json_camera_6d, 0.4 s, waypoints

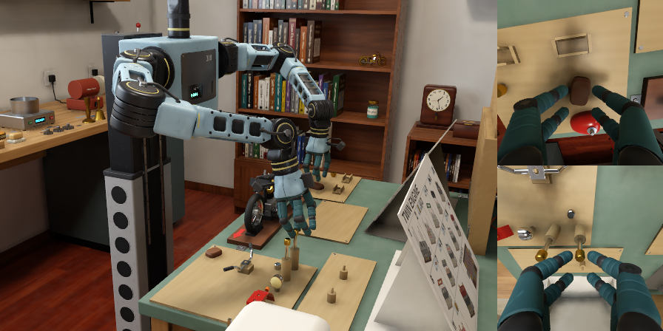R 120 141 1112, 27 95 16, 40 -26 88, 19, tips 19 -18 131, 19 18 131, -19 18 131, -19 -18 131. L 229 30 1672, -2 95 30, -53 24 -81, 32, tips 19 24 131, 19 -24 131, -19 -25 131, -19 25 131. Base. Camera 1370, 2 -96 -29
{"right": {"position": [0.120, 0.141, 1.112], "rotation": [-0.875, 0.170, 0.453, 0.403, -0.260, 0.877], "gripper": 0.019, "thumb": [0.019, -0.018, 0.131], "index": [0.019, 0.018, 0.131], "middle": [-0.019, 0.018, 0.131], "ring": [-0.019, -0.018, 0.131]}, "left": {"position": [0.229, 0.030, 1.672], "rotation": [0.846, 0.177, -0.502, -0.532, 0.239, -0.812], "gripper": 0.032, "thumb": [0.019, 0.024, 0.131], "index": [0.019, -0.024, 0.131], "middle": [-0.019, -0.025, 0.131], "ring": [-0.019, 0.025, 0.131]}, "base": [0.000, 0.000, 0.000]}

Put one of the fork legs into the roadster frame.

{"right": {"position": [0.122, 0.141, 1.112], "rotation": [-0.871, 0.170, 0.461, 0.411, -0.260, 0.874], "gripper": 0.011, "thumb": [0.019, -0.014, 0.131], "index": [0.019, 0.014, 0.131], "middle": [-0.019, 0.014, 0.131], "ring": [-0.019, -0.014, 0.131]}, "left": {"position": [0.229, 0.030, 1.672], "rotation": [0.846, 0.177, -0.502, -0.532, 0.239, -0.812], "gripper": 0.033, "thumb": [0.019, 0.024, 0.131], "index": [0.019, -0.024, 0.132], "middle": [-0.019, -0.025, 0.131], "ring": [-0.019, 0.025, 0.131]}, "base": [0.000, 0.000, 0.000]}
